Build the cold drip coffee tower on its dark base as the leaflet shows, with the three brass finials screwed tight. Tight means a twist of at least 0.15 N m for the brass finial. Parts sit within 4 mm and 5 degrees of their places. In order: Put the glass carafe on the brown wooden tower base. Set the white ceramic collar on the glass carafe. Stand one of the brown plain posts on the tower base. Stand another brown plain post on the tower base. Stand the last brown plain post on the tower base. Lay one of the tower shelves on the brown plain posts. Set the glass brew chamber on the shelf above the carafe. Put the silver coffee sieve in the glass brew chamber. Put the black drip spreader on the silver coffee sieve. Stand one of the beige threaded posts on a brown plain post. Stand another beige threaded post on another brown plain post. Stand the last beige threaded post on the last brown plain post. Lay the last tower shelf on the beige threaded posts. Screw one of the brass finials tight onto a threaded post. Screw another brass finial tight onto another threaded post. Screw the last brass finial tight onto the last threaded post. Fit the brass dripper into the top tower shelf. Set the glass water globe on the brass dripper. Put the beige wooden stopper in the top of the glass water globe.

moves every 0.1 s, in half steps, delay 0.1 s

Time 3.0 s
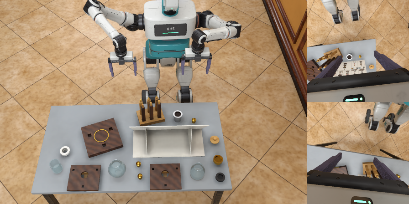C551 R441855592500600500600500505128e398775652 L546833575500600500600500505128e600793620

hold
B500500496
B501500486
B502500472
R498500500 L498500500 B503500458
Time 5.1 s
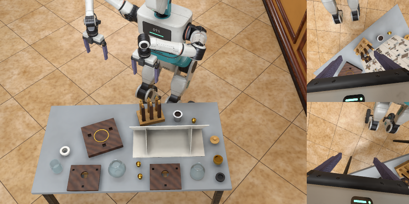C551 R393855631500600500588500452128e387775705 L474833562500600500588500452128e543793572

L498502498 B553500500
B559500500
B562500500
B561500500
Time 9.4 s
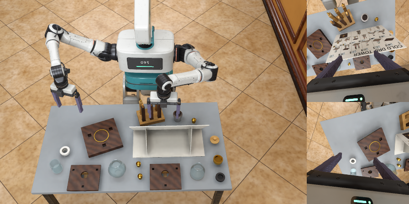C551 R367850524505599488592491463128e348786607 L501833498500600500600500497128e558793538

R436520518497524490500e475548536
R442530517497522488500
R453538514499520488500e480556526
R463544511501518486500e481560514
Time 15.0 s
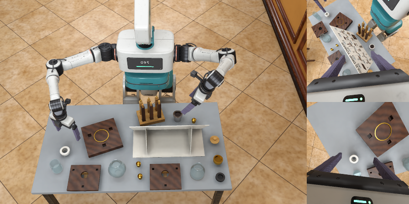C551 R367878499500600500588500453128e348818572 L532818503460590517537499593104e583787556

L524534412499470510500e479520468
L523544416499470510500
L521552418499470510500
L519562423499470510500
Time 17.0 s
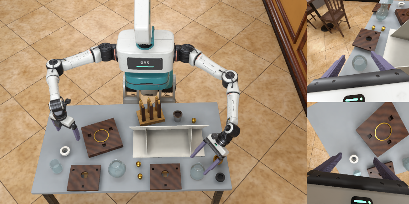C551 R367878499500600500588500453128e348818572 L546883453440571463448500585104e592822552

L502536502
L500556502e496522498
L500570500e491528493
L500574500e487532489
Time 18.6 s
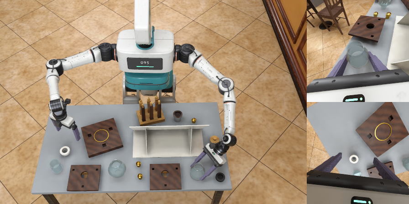C551 R367878499500600500588500453128e348818571 L546907453440571463448500585079e588834549

L500500500500500500490
L500500500500500500490
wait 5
Le502514502
Le503524508
L500500500e503526510
Le501526508
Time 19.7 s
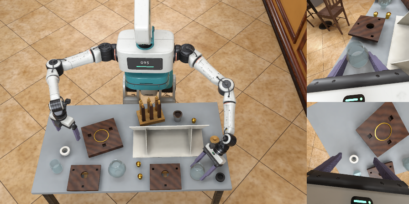C551 R367878499500600500588500453128e348818571 L546907453440571463448500585079e589838551

Le499526506
Le499526508
Le497526506
Le495526506
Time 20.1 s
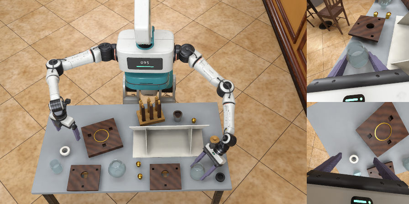C551 R367878499500600500588500453128e348818571 L546907453440571463448500585079e588842552

Le494526503
R500500500500500500460 Le493526505
R500490500500502500460 L500488500
R498476498500506500460 L500468500
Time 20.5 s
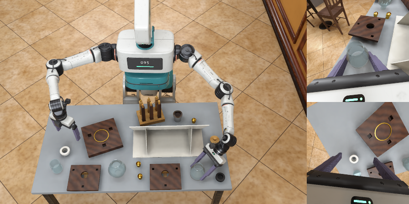C551 R367878499500600500588500453128e348818572 L546907453440571463448500585079e587848553

R491480491500512500500 L500438500
R481498482500516500500 L500414500500502500500
R474522476500524500500 L500400500500504500500
R470546473500532500500 L498394502
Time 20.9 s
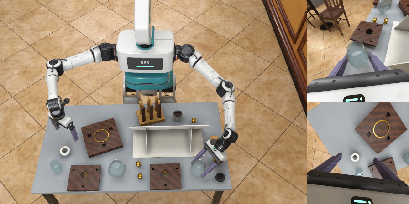C551 R365875497500600500584500445128e349817570 L546895453440571463448500585079e590843554

R472560473500536500473 L496394504500504500500
R474562476500536500500 L492394505
R478562478498534502500 L488394505500504502500
R483558484498530502500 L483394507500504502500
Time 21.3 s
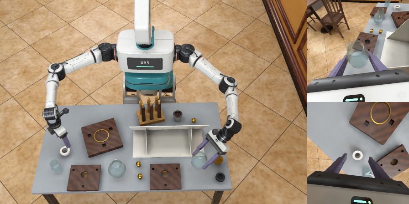C551 R358889490501600501564500423083e352822565 L545868454439571465450501587079e591832552

R489548491500522500500 L479398508
R495538493500512500500 L475402512500504500500
R498524498 L469410513
L465418515500502500500
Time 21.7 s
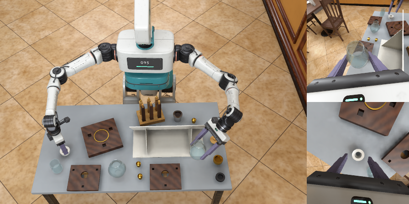C551 R356898488501600501553500415082e353825563 L541848456438571466453500588079e590825550

L458428518500504500500
L452438522
L444450525500502502500
L437460529
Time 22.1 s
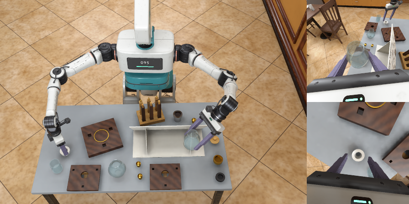C551 R356899489500600501553500415082e353826563 L530831461437571468454500589079e587818548

L427468534500504500500
L416476541
L408482544500504502500
L405488548500504502500
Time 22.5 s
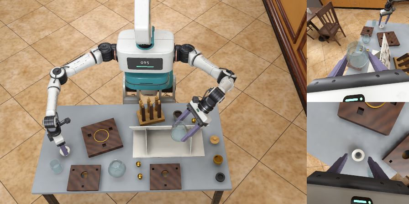C551 R356899489500600501553500415082e353826563 L513825469437571469456501590079e585816546

L407496550500504500500
L407500550500504500500
L407504552500504502500
L409508552500504502500
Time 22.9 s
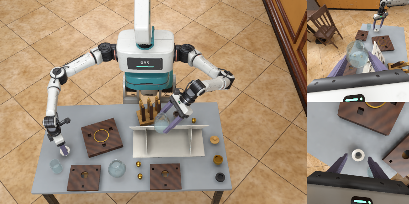C551 R356899489500600501553500415082e353826563 L492824480436571470458501591079e581815543

L409510552500504500500
L409512552502504500500
L411516554500504502500
L413518555500504502500
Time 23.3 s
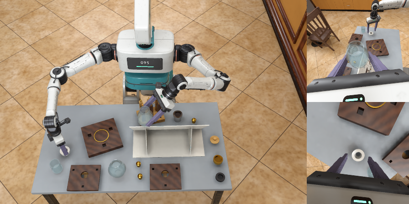C551 R356899489500600501553500415082e353826563 L471827492435571472461500592079e574814539

L413520553500504500500
L411524550500504500500e452486480
L413532551500504500500e448494479
L416536547500504502500e442504479
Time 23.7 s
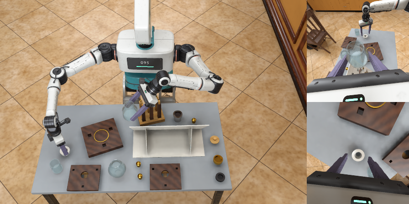C551 R356899489500600501553500415082e353826563 L454831502435571474463500593079e565812535

L420542541500504502500e441508481
L425548536500504500500e445506485
L431554530e443512487
L434558524500502502500
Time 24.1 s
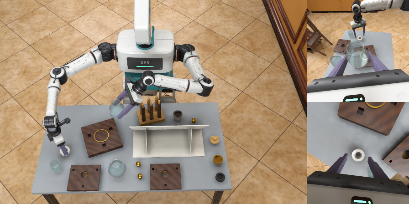C551 R356900489500600501553500415082e353826563 L433842512434571476466500594079e549814530

L436568518500504502500
L439578513500504500500
L443582507500504500500
L450586502
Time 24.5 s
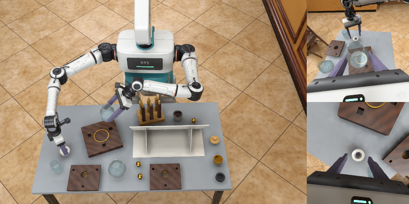C551 R356899488500600500553500415082e353826563 L419859516433571478468500595079e537822528

L458590496500502502500
L463592491500504502500
L469588487
L475582486e475542508
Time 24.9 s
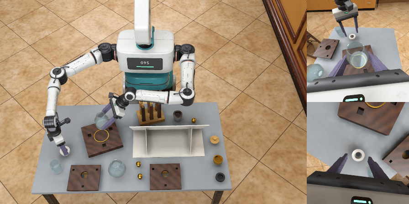C551 R356899489500600500553500415082e353826563 L410876515432571479470500596079e531831529

L483568486498500500500e483528507
L491546489e488520505
L497526492
hold
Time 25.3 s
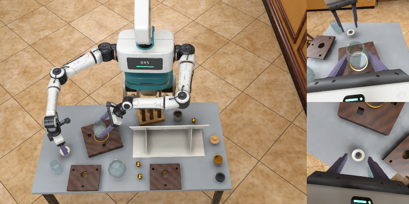C551 R356899489500600501553500415082e353826563 L406891513432570479471500596079e526839530

L500500498
hold
hold
L500500500500502500500
L502502498
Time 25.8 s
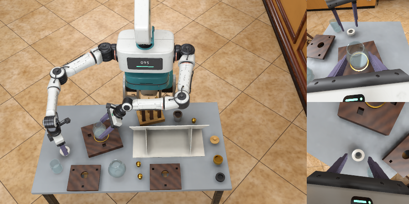C551 R356899489500600501553500415082e353826563 L406892513432571479471500596079e526839530

L502504498
L502506498
L500506500
L500508500
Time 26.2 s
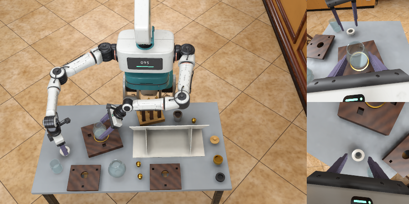C551 R356899489500600501553500415082e353826563 L406893512432571480472500596079e526840530

L500510500
L500510500
L500508500
L500508500
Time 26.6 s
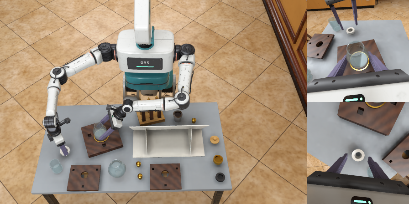C551 R356899489500600501553500415082e353826563 L406896512432571480472500596079e526841531

L500508500
L500508500
L500508500
L500508500
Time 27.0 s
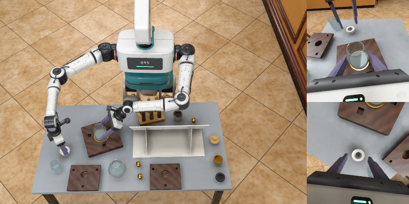C551 R356899489500600501553500415082e353826563 L406898512432571480472500596079e526842531

L500508500
L500508502
L500506502
hold
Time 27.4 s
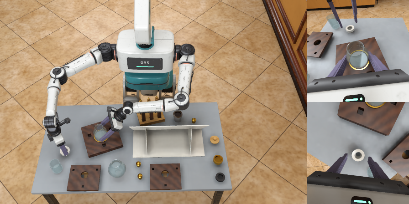C551 R356899489500600501553500415082e353826563 L406900512432571480472500596079e526843531

L502502500
hold
L502502500500500500517
L500504500
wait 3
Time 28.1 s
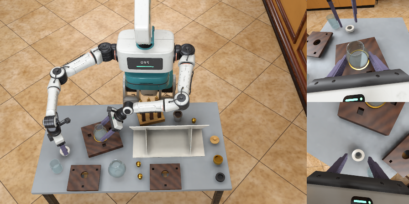C551 R356899489500600501553500415082e353826563 L406900512432571480472500596096e526844531

hold
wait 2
R502512500498500500500 L500478500
R502524500 L500454500
R502534502 L500430498
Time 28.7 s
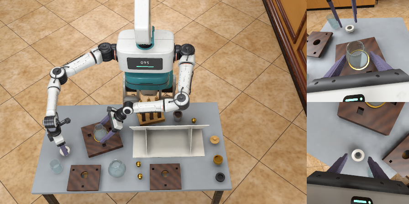C551 R356901489500600500553500415082e353827564 L406897512432570480472500596096e526841531

R502540500 L502410498
R500534500 L502398498500498498500
R500522498 L504396496500494498500
R500510500 L509400493502490498500e498434496
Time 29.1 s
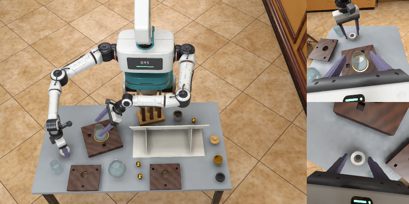C551 R356909489500600500553500415082e354829563 L406876512433571479470501595096e527829529

R500504500500500500460 L515406485502488498500
R500500500500500500460 L522412478500488498500
R502500500500500500460 L529424472500488496500
L537434467502488496500
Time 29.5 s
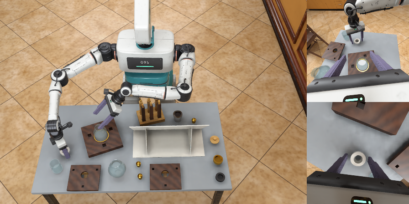C551 R356910489500600500552500415082e354829563 L409858509435572474463500593096e528819529

R500500500500500500460 L544442462502490498500
R498500500500500500490 L550454454500490498500
R500500500500500500490 L555464451500490498500
R500500500500500500490 L559472447500488498500
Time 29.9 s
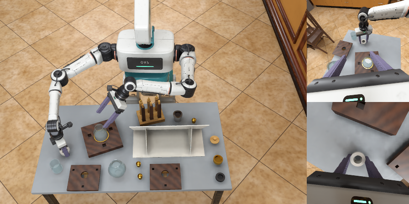C551 R356910489500600500553500415057e354829563 L419845500439573469455500589096e533812529

L565482441502488496500
L572490436502488498500
L576498432500486498500
L580506431500486496500
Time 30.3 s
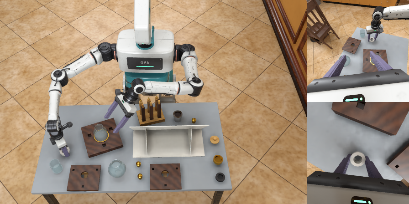C551 R356910489500600500553500415057e354829563 L434840487443575465447500585096e542811529

L580512431502486496500
L582516431502484498500
L584520433502484498500
L586520437502486496500
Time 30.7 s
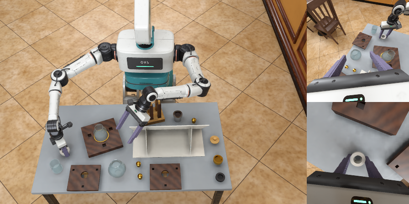C551 R356910489500600500553500415057e354829563 L454843470450576459437500577096e553814531

L588520439502486496500
L589520444502484496500
L593522448502484498500
L596520454502486498500
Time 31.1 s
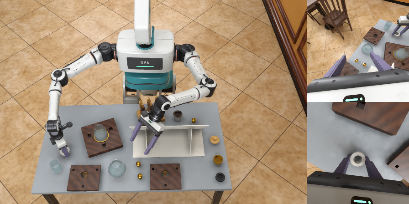C551 R356910489500600500553500415057e354829563 L474848457456578456428500570096e561816533

L592518460500486498500
L556512477500492498500
hold
hold
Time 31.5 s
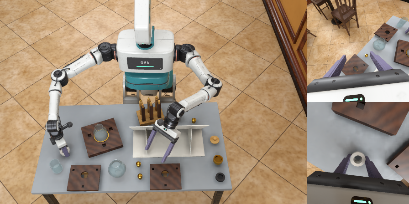C551 R356910489500600500553500415057e354829563 L490851450460579453423500564096e566818535

hold
hold
hold
L545508486502492498500
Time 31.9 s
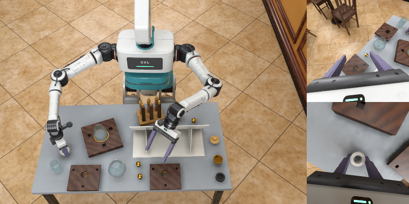C551 R356910489500600500553500415057e354829563 L490851450461579453423500564096e566818534

L589518474502486498500
L607522471502486498500
L606520477502486498500
L606520485502486498500
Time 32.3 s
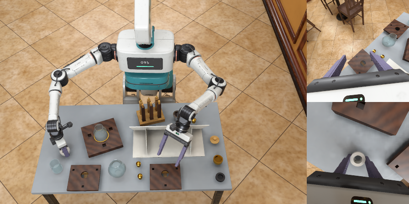C551 R356910489500600500553500415057e354829563 L508855445466580451418500557096e572819537

L605522489502486498500
L607520493504484498500
L606520499504484498500
L606520505502486498500
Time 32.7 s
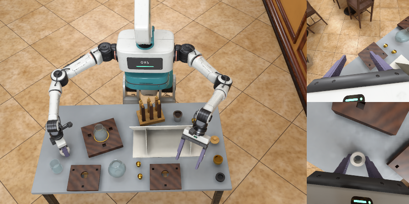C551 R356910489500600500553500415057e354829563 L535860444474582449411500546096e583822544

L606520507502486498500
Re500500498 L606520509504486498500e535500533
L605522513504486498500
L605524513502486498500
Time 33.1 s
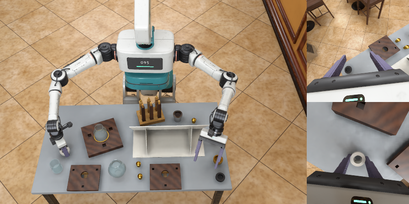C551 R356910489500600500553500415057e354829563 L559864446480583449407500536096e592823552

L603530513502484498500
L601534513504484498500
L599540513504486498500
L595546510502486498500
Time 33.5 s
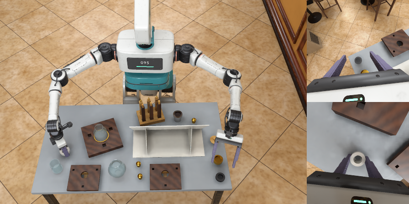C551 R356910489500600500553500415057e354829563 L582872449486585449403500525096e597826558

L589552510502486498500
L576558509504486498500
L562562507504488500500
L544566506502490500500
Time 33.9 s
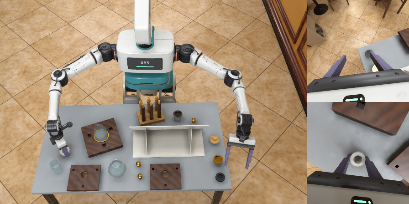C551 R356910489500600500553500415057e354829563 L599885451491586450401499516096e598830559

L532564505500490498500
L518552504500492498500
L508534501
L502518500
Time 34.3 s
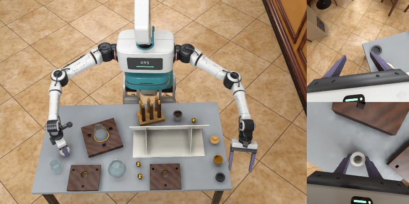C551 R356910489500600500553500415057e354829563 L604896452495586450401500510096e598833560

L500506500
hold
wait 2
R502480500
R504456500500502500500
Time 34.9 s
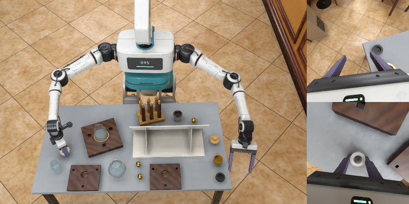C551 R356910489500600500553500415057e354829563 L604897452495586450401500510096e598834560

R512434505500504500500
R523420512500508500500
R538418519500510500500
R552424525502510500500
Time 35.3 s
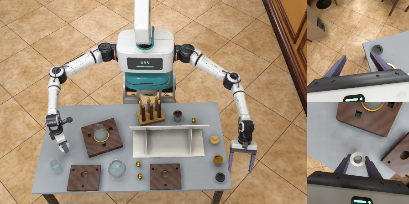C551 R359896490500600499549499413057e352824565 L604897452495586450401500510096e598834560

R564430530502510500500
R573436535502510498500
R581442539502510498500
R585448540502510498500e502476500
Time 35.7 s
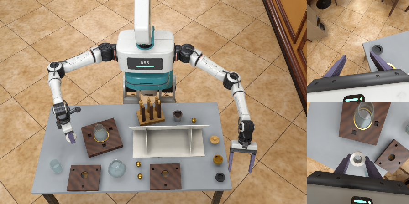C551 R373880496500600499543499410057e350819568 L604897452495586450401500510096e598834560

R589454540502510498500e507474495
R591462542502510498500
R587476540502510498500
R579488537502508498500
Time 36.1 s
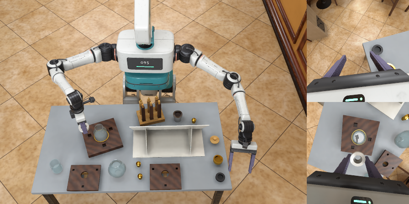C551 R392870506500600499535500406057e351815567 L604897452495586450401500510096e598834560

R564510530500506498500
R546528522500506498500
R527534512
R512530505
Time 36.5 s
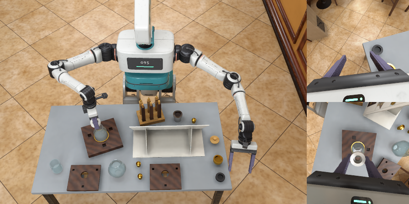C551 R406871512500600500530500404057e353815565 L604897452495586450401500510096e598834560

R504518502
R500506500500502500500
hold
hold
